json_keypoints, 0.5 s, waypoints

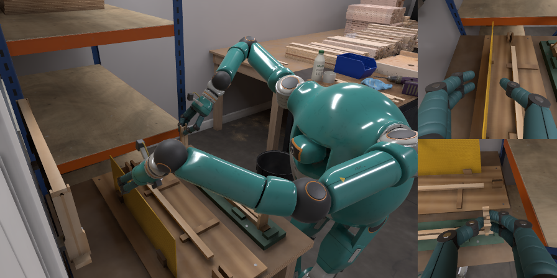R 460 -324 141, 68 9 -73, 18 -98 6, 2, tips 0 -11 144, 12 8 146, -12 8 146. L 689 -37 167, 26 -66 -70, -96 -28 -10, 43, tips 0 31 145, 12 -30 146, -12 -30 146. Base. Camera 753 637 676, -33 -80 -50, -93 38 0
{"right": {"points": [379.0, -333.9, 229.1, 458.3, -312.8, 140.8, 462.4, -334.6, 142.0], "thumb": [0.0, -11.3, 143.6], "index": [11.5, 7.9, 145.8], "middle": [-11.5, 8.1, 145.7]}, "left": {"points": [657.5, 42.1, 252.0, 659.0, -45.7, 164.3, 719.7, -28.1, 170.6], "thumb": [0.0, 30.6, 145.1], "index": [11.5, -30.1, 146.4], "middle": [-11.5, -29.9, 146.4]}, "base": [0.0, 0.0, 0.000]}

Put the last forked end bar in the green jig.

{"right": {"points": [378.4, -334.2, 227.4, 457.4, -314.2, 138.7, 461.0, -333.8, 139.8], "thumb": [0.0, 18.9, 124.3], "index": [11.5, -17.1, 131.8], "middle": [-11.5, -18.0, 131.0]}, "left": {"points": [658.5, 41.8, 252.6, 659.6, -46.0, 164.8, 720.8, -28.2, 171.2], "thumb": [0.0, 30.1, 145.0], "index": [11.5, -30.2, 146.4], "middle": [-11.5, -30.0, 146.3]}, "base": [-0.1, 0.1, 0.000]}
